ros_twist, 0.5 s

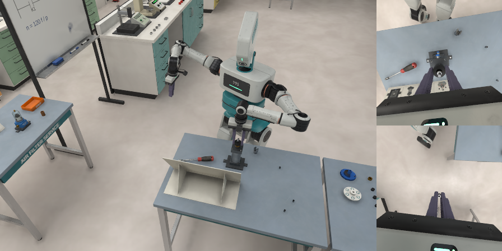R 374 -373 260, 5 -13 -99, 92 39 0, 9. L 374 213 189, 0 0 -100, -48 88 0, 38. Base. Camera 1392 861 1348, -52 -55 -65, -71 71 -3

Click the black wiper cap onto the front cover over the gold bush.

right_twist: {linear: {x: 0.000, y: 0.000, z: 0.000}, angular: {x: 0.00, y: 0.00, z: 0.00}}
right_gripper: {position: 0.000}
left_twist: {linear: {x: 0.000, y: 0.000, z: -0.048}, angular: {x: 0.00, y: 0.00, z: 0.00}}
left_gripper: {position: 0.000}
cmd_vel: {linear: {x: 0.000, y: 0.000}, angular: {z: 0.000}}
